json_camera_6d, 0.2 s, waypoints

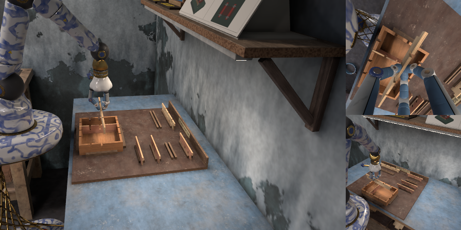R -312 -35 1309, -9 86 50, 96 -5 27, 1, tips 0 -12 146, 6 4 144, -3 4 145. Base. Camera 666, 6 -91 -42
{"arm": {"position": [-0.312, -0.035, 1.309], "rotation": [-0.254, -0.502, 0.827, 0.963, -0.050, 0.265], "gripper": 0.001, "thumb": [0.000, -0.012, 0.146], "index": [0.006, 0.004, 0.144], "middle": [-0.003, 0.004, 0.145]}, "base": [0.000, 0.000, 0.000]}

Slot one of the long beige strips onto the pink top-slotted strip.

{"arm": {"position": [-0.347, -0.022, 1.285], "rotation": [-0.252, -0.512, 0.821, 0.962, -0.040, 0.270], "gripper": 0.026, "thumb": [0.000, 0.014, 0.129], "index": [-0.020, -0.011, 0.120], "middle": [0.023, -0.013, 0.119]}, "base": [0.000, 0.000, 0.000]}
